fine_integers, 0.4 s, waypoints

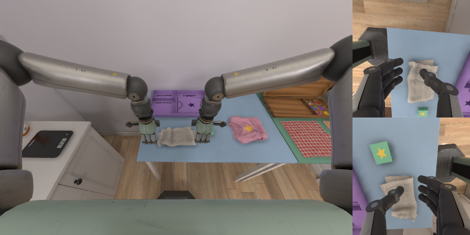R 440 -127 895, 0 1 -100, -100 1 0, 30, tips 0 -25 145, 23 23 147, 0 23 147, -23 23 147. L 437 127 896, 0 0 -100, 100 -1 0, 36, tips 0 28 145, 23 -26 146, 0 -26 147, -23 -26 146. Base. Head 0 52. Camera 131 0 1444, 62 0 -79, 0 -100 0
43974,-12698,89450,-22067,22274,32,3017,0,-2500,14538,2303,2297,14687,0,2288,14668,-2303,2270,14684,43670,12702,89606,22274,22109,3,3622,0,2754,14492,2303,-2576,14623,0,-2638,14665,-2303,-2588,14649,0,0,0,-15,9013

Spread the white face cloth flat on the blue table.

44150,-12605,89148,-21966,22373,9,3027,0,-2514,14534,2303,2397,14687,0,2324,14615,-2303,2345,14713,43824,12615,89367,22092,22309,23,3398,0,2554,14492,2303,-2476,14623,0,-2438,14665,-2303,-2388,14649,-1,-25,0,-23,9012
